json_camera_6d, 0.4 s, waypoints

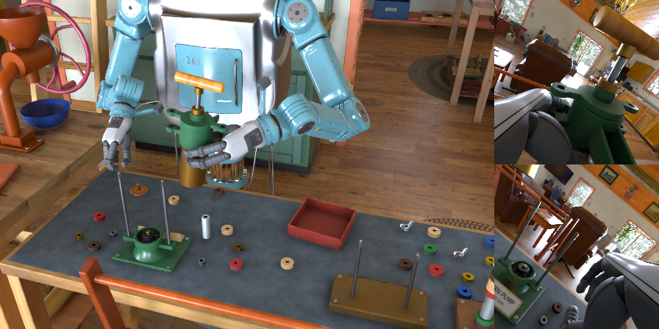R -325 15 1203, 2 97 25, -26 25 -93, 13, tips 17 27 106, 17 67 107, 6 43 74. L -104 -34 954, -92 13 36, 24 -53 81, 46, tips 15 -17 124, 23 -77 125, 5 -79 125. Base. Camera 788, 0 -86 -51
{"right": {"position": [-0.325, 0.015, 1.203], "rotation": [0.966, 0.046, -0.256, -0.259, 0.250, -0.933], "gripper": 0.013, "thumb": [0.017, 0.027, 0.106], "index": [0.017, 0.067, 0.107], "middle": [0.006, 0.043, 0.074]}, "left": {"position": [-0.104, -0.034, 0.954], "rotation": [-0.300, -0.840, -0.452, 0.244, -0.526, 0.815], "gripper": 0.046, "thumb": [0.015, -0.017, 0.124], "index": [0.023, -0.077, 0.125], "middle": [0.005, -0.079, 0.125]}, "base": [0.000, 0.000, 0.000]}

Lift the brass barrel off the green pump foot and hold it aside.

{"right": {"position": [-0.325, 0.014, 1.204], "rotation": [0.966, 0.046, -0.256, -0.259, 0.250, -0.933], "gripper": 0.013, "thumb": [0.017, 0.027, 0.106], "index": [0.017, 0.067, 0.107], "middle": [0.006, 0.043, 0.075]}, "left": {"position": [-0.081, -0.032, 0.945], "rotation": [-0.300, -0.840, -0.452, 0.244, -0.526, 0.815], "gripper": 0.031, "thumb": [0.023, -0.058, 0.109], "index": [0.021, -0.055, 0.120], "middle": [0.005, -0.058, 0.119]}, "base": [0.000, 0.000, 0.000]}
